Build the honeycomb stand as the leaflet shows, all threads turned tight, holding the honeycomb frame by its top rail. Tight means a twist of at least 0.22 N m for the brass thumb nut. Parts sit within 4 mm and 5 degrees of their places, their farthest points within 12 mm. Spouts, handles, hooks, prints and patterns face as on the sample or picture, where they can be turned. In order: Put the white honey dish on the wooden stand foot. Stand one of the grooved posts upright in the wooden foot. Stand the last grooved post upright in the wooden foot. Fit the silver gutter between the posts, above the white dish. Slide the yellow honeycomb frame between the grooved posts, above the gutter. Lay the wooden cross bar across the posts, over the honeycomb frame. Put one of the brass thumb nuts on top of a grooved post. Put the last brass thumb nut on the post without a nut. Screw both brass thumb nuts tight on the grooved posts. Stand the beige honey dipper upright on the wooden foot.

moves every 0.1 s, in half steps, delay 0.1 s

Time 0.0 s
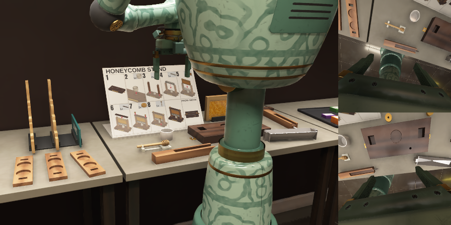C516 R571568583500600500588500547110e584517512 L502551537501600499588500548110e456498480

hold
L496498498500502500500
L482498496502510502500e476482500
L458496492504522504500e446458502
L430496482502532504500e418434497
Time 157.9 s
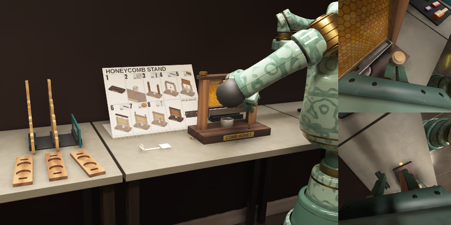C516 R625556634500600500516500401047e689514666 L589598603543570556580499440007e546556502

L500510498
L500510498
L500510500
L500510500
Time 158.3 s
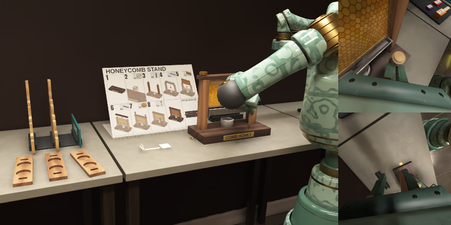C516 R625556634500600500516500401047e689514666 L589600603543570556580499440007e547557501

L500510500
L500510500
L502510500
L502510498
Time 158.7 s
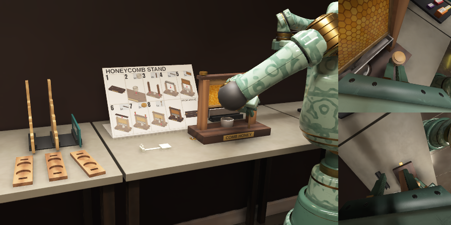C516 R625556634500600500516500401047e689514666 L589603603543570556580499440007e548558502

L500510498
L500512500
L500512500
L500510500
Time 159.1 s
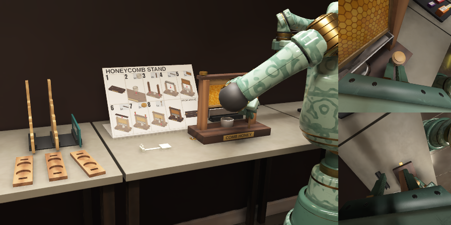C516 R625556634500600500516500401047e689514666 L589605603543570556580499440007e548559501

L500508500
L500506500
L500506498
hold
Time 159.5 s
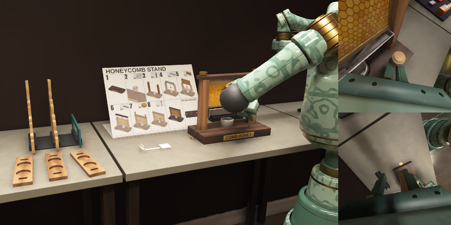C516 R625556634500600500516500401047e689514666 L589607603543570557580499440007e549560501

L500500500
hold
hold
hold
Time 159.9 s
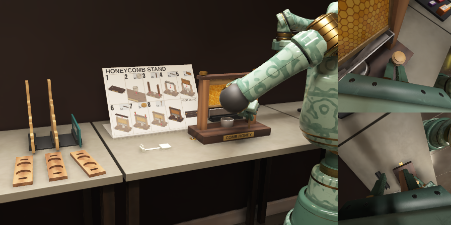C516 R625556634500600500516500401047e689514666 L589607603543570556580499440007e549559502

hold
hold
L500500498500500500527
hold
hold
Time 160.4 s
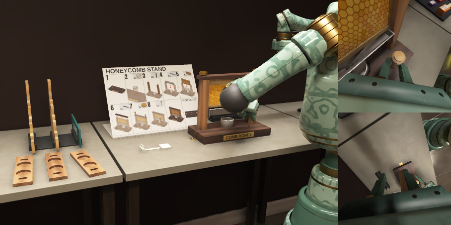C516 R625556634500600500516500401047e689514666 L589607603543570556580499440034e549560501

hold
hold
hold
L500498498
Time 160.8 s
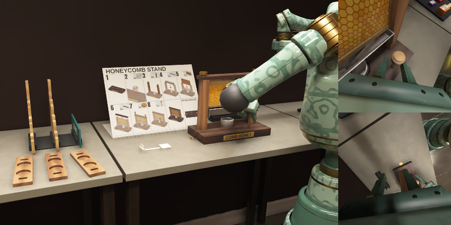C516 R625556634500600500516500401047e689514666 L589607603543570556580499440034e549559501

L496490492
L490480484
L480462470
L470446452
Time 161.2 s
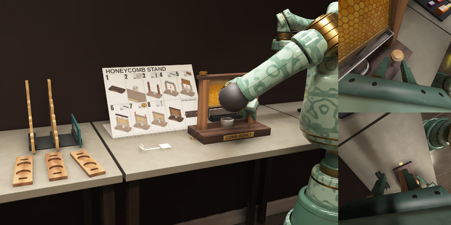C516 R625556634500600500516500401047e689514666 L587603599543570557580499440034e546557498

L477448426
L493462406498502500500
L507474398
L513478404
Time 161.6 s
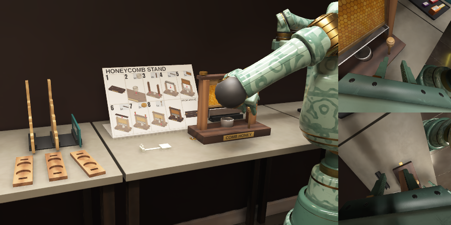C516 R625556634500600500516500401047e689514666 L584594581543571556580499440034e542550480

L513484426500502498500
L512490452
L508496476
hold
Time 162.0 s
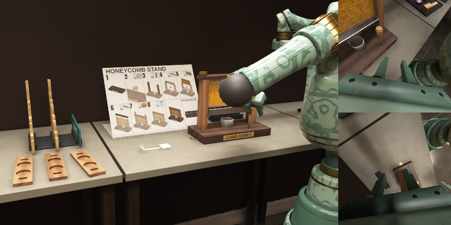C516 R625556634500600500516500401047e689514666 L586591570544571556579499439034e543546470

hold
hold
hold
hold
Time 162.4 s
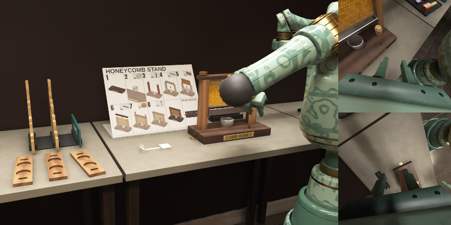C516 R625556634500600500516500401047e689514666 L586591570544571556579499439034e543546469

hold
hold
hold
hold
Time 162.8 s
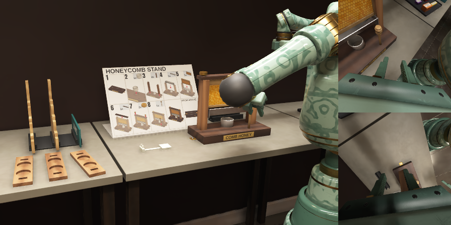C516 R625556634500600500516500401047e689514666 L586591570544571556579499439034e543546469

done
